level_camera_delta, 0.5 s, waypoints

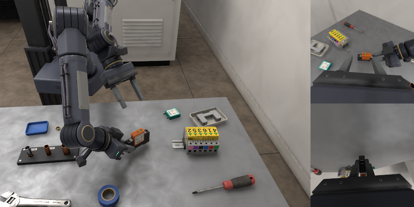R -64 638 546, 54 71 45, -64 0 77, 17. L -56 509 635, 49 64 -58, -77 1 -64, 59. Camera 1525, 3 63 77, 100 -4 0

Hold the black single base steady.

R512508419499500499483 L500485501500500500500
